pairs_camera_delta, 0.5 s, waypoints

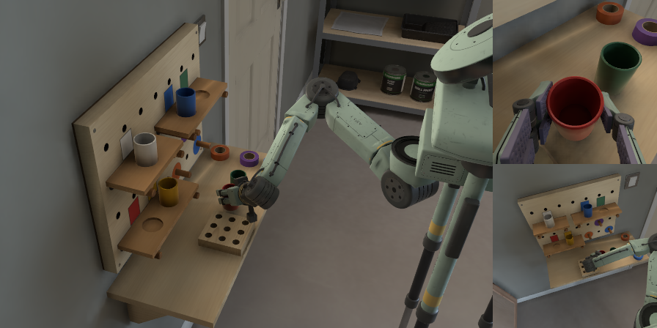R -49 92 1609, -37 7 93, 89 -25 37, 50. Base. Camera 1100, 2 -80 -60

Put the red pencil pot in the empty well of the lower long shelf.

position x=-45 y=-31 z=-167 rotation rx=+0.7 ry=-15.8 rz=-11.6 grip=-6
